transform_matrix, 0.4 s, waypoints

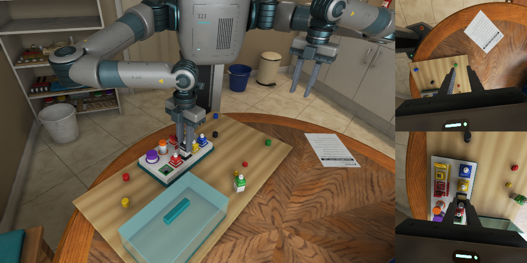R 527 -176 848, 0 0 -100, 77 64 0, 25. L 481 225 1010, 0 0 -100, 77 64 0, 36. Camera 1129 -252 1382, -78 15 -61, 17 99 3
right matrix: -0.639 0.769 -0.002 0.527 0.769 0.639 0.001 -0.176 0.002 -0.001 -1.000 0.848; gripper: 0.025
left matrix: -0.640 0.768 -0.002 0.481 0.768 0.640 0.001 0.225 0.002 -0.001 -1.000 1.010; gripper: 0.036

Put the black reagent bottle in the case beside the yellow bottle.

right matrix: -0.646 0.764 -0.003 0.527 0.764 0.646 0.001 -0.176 0.002 -0.002 -1.000 0.839; gripper: 0.015
left matrix: -0.640 0.768 -0.002 0.481 0.768 0.640 0.002 0.225 0.003 0.000 -1.000 1.010
